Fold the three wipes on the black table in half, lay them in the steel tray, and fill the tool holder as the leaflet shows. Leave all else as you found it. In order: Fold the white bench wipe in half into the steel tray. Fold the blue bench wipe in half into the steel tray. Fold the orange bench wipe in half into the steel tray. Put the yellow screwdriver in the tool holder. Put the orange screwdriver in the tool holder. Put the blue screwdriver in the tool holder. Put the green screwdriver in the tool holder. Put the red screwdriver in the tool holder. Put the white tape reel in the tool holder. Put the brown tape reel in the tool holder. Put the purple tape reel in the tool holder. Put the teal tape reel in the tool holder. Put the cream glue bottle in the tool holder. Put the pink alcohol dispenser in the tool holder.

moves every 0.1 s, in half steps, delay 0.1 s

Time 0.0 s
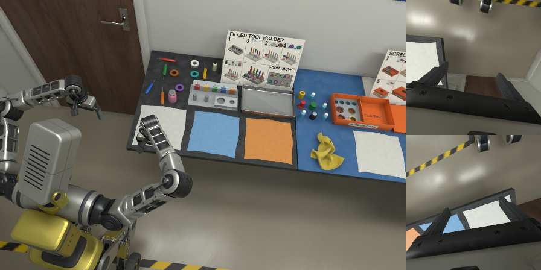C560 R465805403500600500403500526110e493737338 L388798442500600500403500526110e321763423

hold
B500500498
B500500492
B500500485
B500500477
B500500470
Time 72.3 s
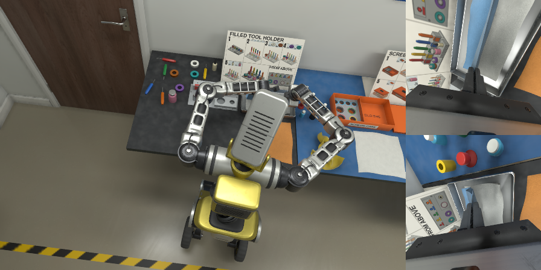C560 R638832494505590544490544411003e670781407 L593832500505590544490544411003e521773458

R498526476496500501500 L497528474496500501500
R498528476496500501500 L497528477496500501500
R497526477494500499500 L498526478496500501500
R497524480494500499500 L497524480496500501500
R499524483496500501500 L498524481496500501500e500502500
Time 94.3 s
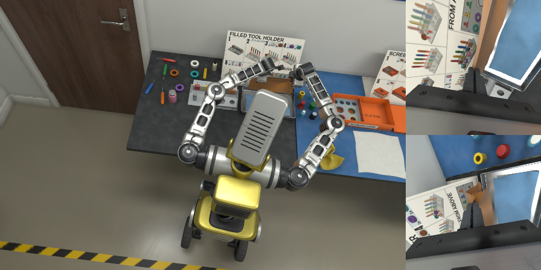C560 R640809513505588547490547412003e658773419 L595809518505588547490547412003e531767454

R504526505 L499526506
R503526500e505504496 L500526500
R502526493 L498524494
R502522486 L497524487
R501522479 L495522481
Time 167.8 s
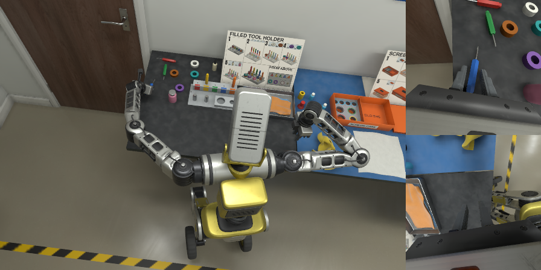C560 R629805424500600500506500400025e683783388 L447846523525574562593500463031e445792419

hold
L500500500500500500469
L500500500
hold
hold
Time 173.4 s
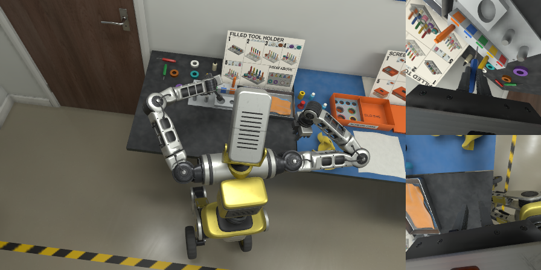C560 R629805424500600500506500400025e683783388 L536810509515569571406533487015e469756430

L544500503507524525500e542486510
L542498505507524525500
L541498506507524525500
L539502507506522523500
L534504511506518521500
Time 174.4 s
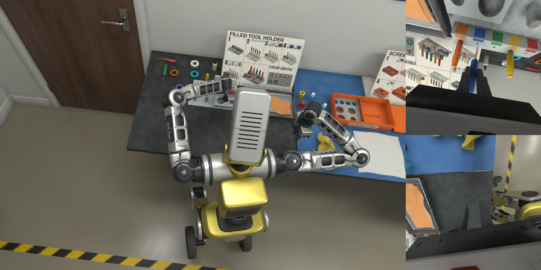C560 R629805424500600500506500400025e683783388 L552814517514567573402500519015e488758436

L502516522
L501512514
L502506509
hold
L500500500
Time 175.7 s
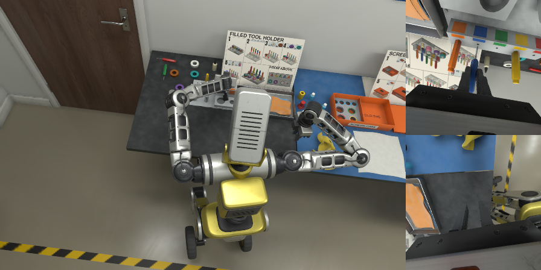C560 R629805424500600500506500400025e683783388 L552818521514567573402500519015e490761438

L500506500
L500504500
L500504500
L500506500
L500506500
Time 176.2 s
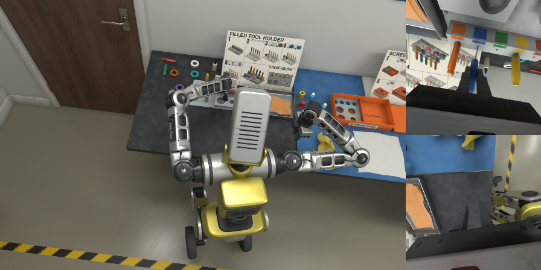C560 R629805424500600500506500400025e683783388 L552819521514567573402500518015e490762438

L500506500
L500508500
L500510500
L500510500
L500510500
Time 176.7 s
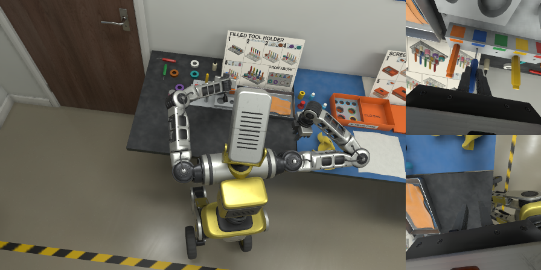C560 R629805424500600500506500400025e683783388 L552821521513567573402500518015e490763438

L500508500
L500508500
L500508500
L500508500
L500508500
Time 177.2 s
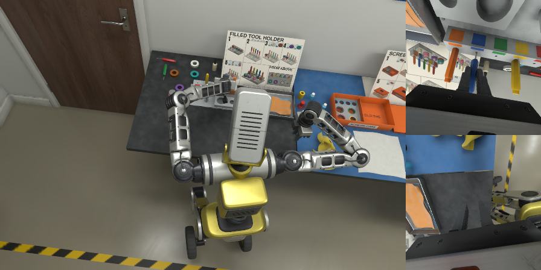C560 R629805424500600500506500400025e683783388 L552824521513567573402500518015e490764439

L500510500
L500510500
L500510500
L500508500
L500508500
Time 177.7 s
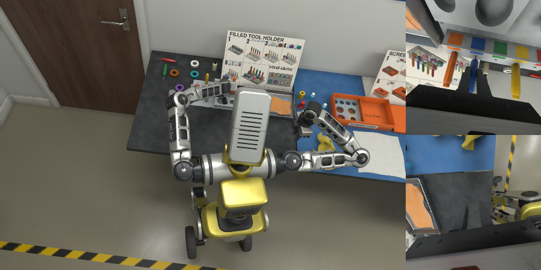C560 R629805424500600500506500400025e683783388 L552827521514567573402500518015e491766439

L500508500
L500506500
L500504500
hold
hold
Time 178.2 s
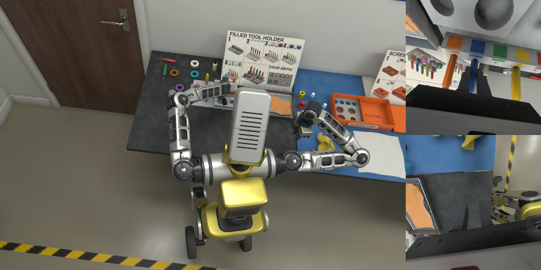C560 R629805424500600500506500400025e683783388 L552828521514567573402500518015e491766439

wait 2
L500502500
hold
L500502500500500500514
L500500500500500500511
hold
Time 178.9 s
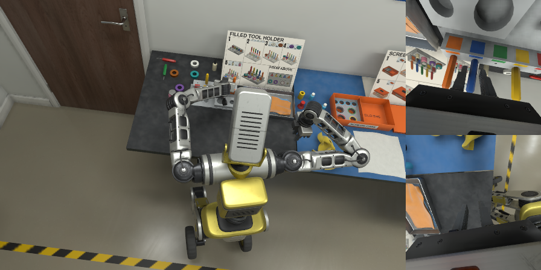C560 R629805424500600500506500400025e683783388 L552828521514567573402500518026e491767440

hold
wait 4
L500498497
L499494493
L496486485
L494480479
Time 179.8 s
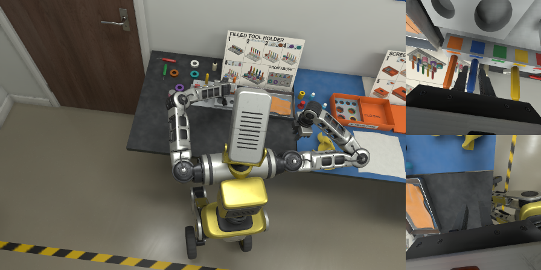C560 R629805424500600500506500400025e683783388 L552827519513567573402500518026e490765439

L492476473499498498500
L486476467497496500505
L477476462495490497500
L467480459491484495500
L456484458488478492500e469470481
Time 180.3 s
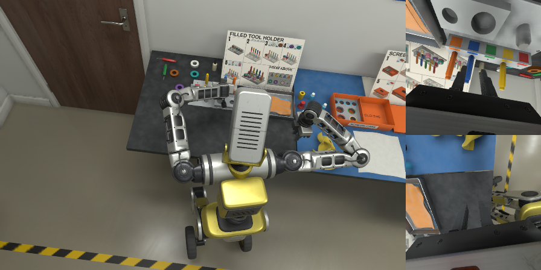C560 R629805424500600500506500400025e683783388 L547821510510569571401503511031e483758436

L448488455485474491500
L446490451484472490500
L444490453484470490500
L444492453482470491500
L444490453482470491500
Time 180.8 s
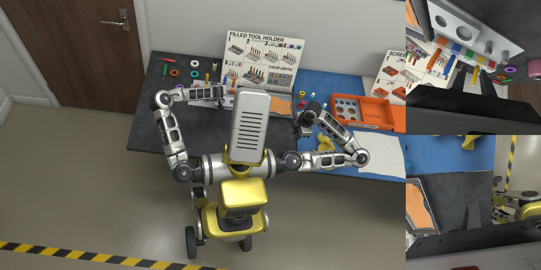C560 R629805424500600500506500400025e683783388 L532817497499578562402512483031e472752429

L443490451484470490500
L443490451483470488500
L443490451481470489500
L446490451482470491500
L447490450484470490500
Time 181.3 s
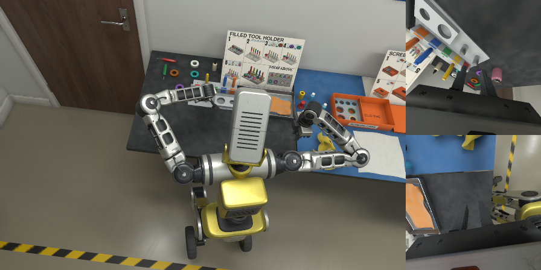C560 R629805424500600500506500400025e683783388 L516814483492588548413517454031e460750421

L446490451484470490500e461492464
L446490451482470491500e463492463
L446488451482470491500e461498462
L446490451484470490500e459504461
L447490450484470490500e459506459
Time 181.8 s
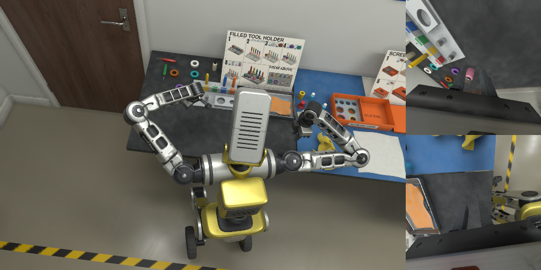C560 R629805424500600500506500400025e683783388 L501811469490595531431516429031e448749411

L447488450483470488500e461508457
L447488450481470489500
L447488450482470491500
L447490450482470491500
L448490452484470490500
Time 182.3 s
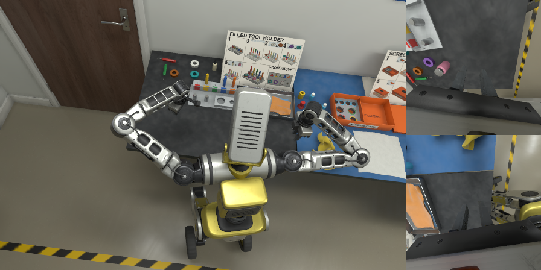C560 R629806424500600500506500400025e683783388 L486808455494599513456509411031e438753398

L451488455485472491500
L457490460487476493500
L467492468488480494500
L477494478492486496500
L487496487496492498500
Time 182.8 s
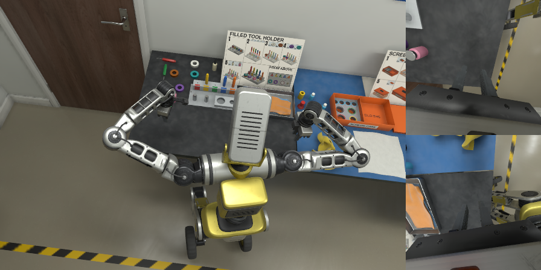C560 R629805424500600500506500400025e683783388 L476806445499600501476501403031e431758388

L495498494
hold
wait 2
L500500500499500498500 B500500504
B499500511
B498500519
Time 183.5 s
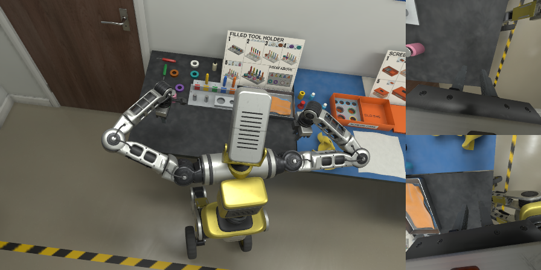C560 R628805424500600500507500400025e682783390 L475805443500600500478500402031e431758386

B497500526
B497500534
L497500500 B496500541
R498500501 B496500548
B495500554
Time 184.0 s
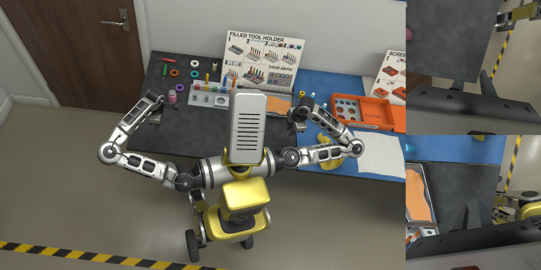C560 R620806431500600500519500402025e677783406 L465805431500600500491500400031e429758366

B494499560
B494499565
B494500569
L500500500500498500500 B493500573
B493500576
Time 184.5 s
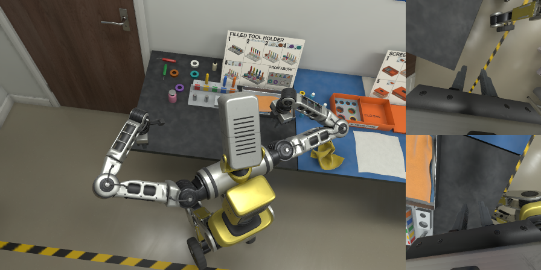C560 R602806442500600500543500410025e663783432 L452805404500600500516500401031e433758331

R500500500 B493499579
L500500500 B492499580
B492499581
B492500581
B493500581
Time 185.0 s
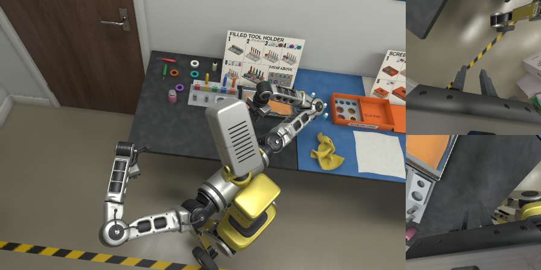C560 R576805449500600500568500427025e637783458 L445805366500600500546500411031e450758290

B493499580
B493499578
B493500574
B493500571
B494499567
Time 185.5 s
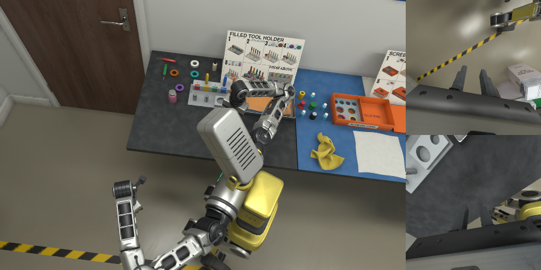C560 R551806447500600500587500450025e607783474 L450805329500600500570500429031e476758259

B494499562
B495500556
B495500550
B496500544
R501500502 B497500538
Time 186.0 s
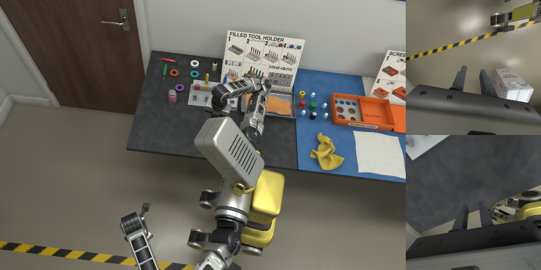C560 R533805441500600500596500471025e583783480 L460805304500600500584500446031e500758242

B497500530
L498500501 B498500522
L500500503 B499500515
R501500502 L500502503500502500500 B499500507
Le503492503 B502500502
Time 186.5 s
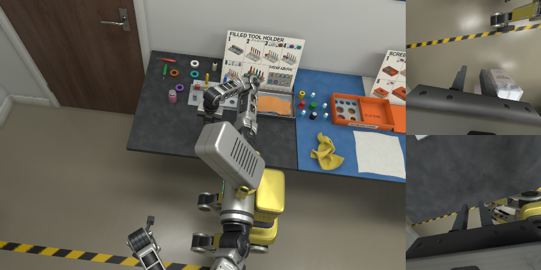C560 R526805438500600500598500480025e574783481 L466805295500600500589500454031e509758237

L500498500 B507500500
B513500500
B519500500
B526500500
B532500500
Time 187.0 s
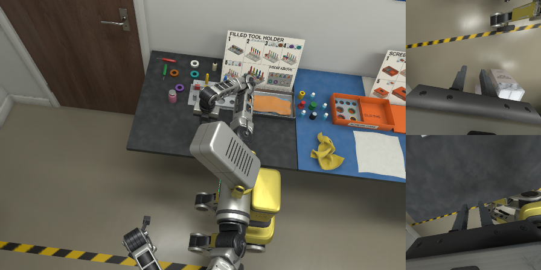C560 R519805439500600500598500480025e566783482 L460805296500600500588500453031e501757239

B537500500
B542500500
B547500500
B551500500
B556500500
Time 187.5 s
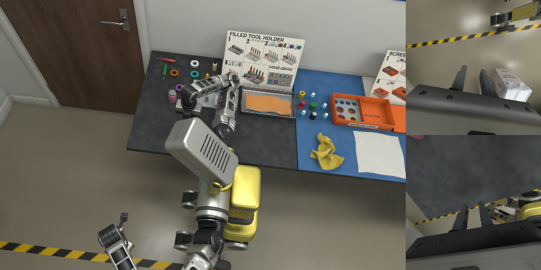C560 R497805442500600500598500480025e542783485 L437805299500600500588500453031e477757242

B560500500
B563500500
B565500500
B567500499
B569500499
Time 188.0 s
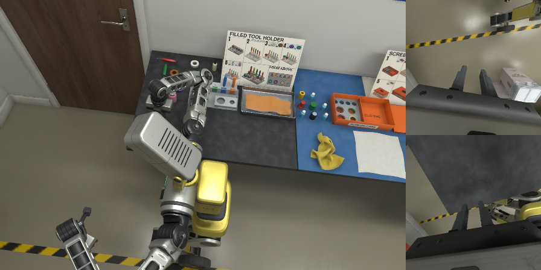C560 R462805447500600500598500480025e507783490 L402805304500600500588500453031e442757247

B571500500
B572500500
B572500500
B571500500
B570500500
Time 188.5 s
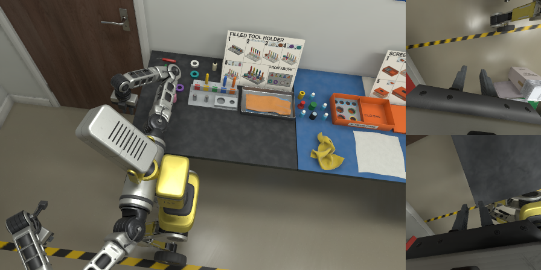C560 R423805452500600500598500480025e468783495 L363805309500600500588500453031e403757253

B569500500
B567500500
B564500500
B561500500
B558500500
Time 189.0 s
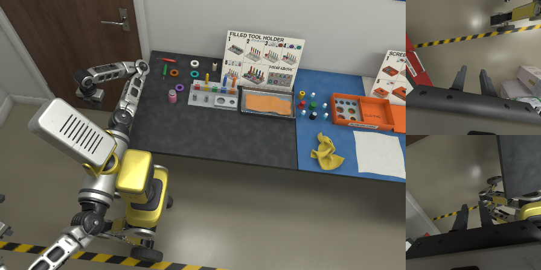C560 R386805458500600500598500480025e431783500 L326805314500600500588500453031e366757258

B554500500
B549500500
B544500500
B540500500
B535500500
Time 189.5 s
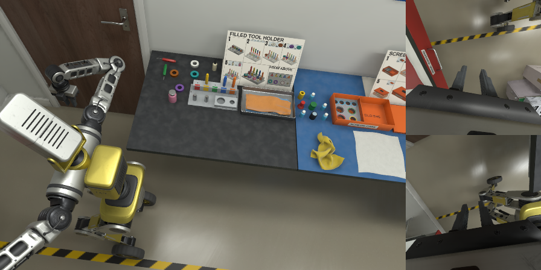C560 R359805461500600500598500480025e405783504 L299805318500600500588500453031e340757261

B529500500
B522500500
B516500500
B510500500
B505500499
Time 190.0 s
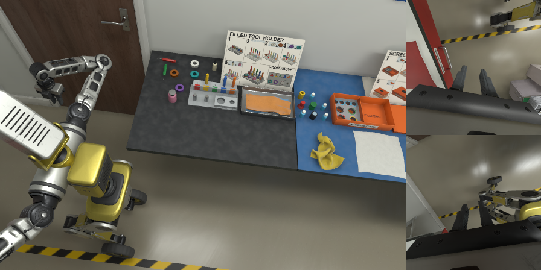C560 R346805463500600500598500480025e394783506 L285805320500600500588500453031e329757263

B501500498
B501500495
B502500491
B503500486
B504500482
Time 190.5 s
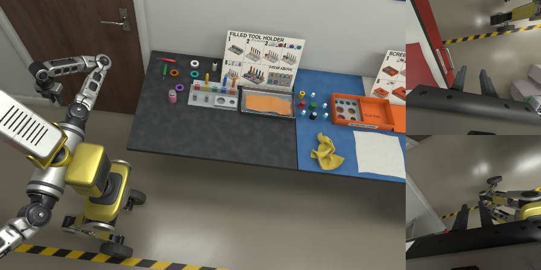C560 R346805464500600500597500477025e396783506 L283805322500600500587500451031e325757265

B505500479
R500500500 B506500475
B506499471
L500500503 B507499467
B508500463
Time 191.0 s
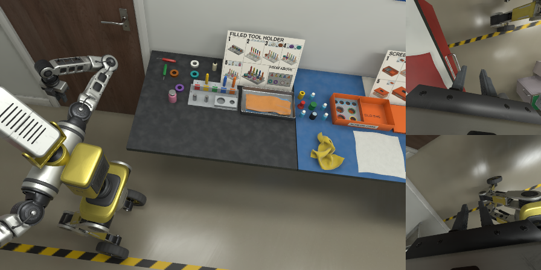C560 R352805468500600500595500468025e407783505 L276805333500600500582500443031e310757272

R500500500 B509500459
B509500456
L500500500 B510500453
B510499449
B511499446
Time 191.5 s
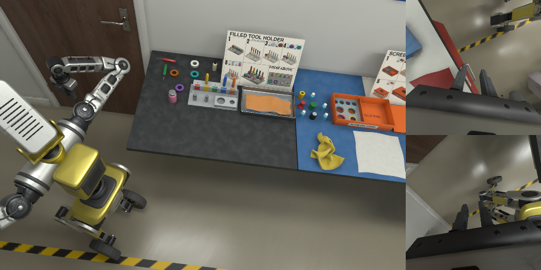C560 R363805473500600500588500453025e424783500 L265805353500600500571500430031e288757288

B512499443
B513500440
B513499437
B514499434
L501500502 B514499432
